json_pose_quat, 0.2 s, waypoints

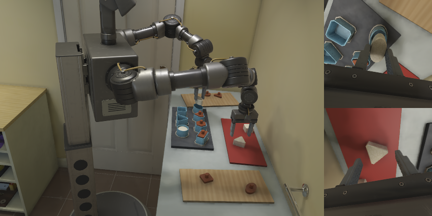R 619 -236 933, 1 0 -100, -97 25 -1, 73. L 555 93 971, 0 0 -100, 100 6 0, 34. Base. Camera -113 -1131 1647, 30 82 -48, 95 -32 5
{"right": {"position": [0.619, -0.236, 0.933], "rotation": [0.001, -0.612, 0.791, -0.003], "gripper": 0.073}, "left": {"position": [0.555, 0.093, 0.971], "rotation": [0.001, 0.686, 0.727, 0.001], "gripper": 0.034}, "base": [0.000, 0.000, 0.000]}

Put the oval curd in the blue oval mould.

{"right": {"position": [0.619, -0.236, 0.931], "rotation": [0.001, -0.609, 0.793, 0.003]}, "left": {"position": [0.556, 0.092, 0.966], "rotation": [0.004, 0.693, 0.721, -0.002]}}
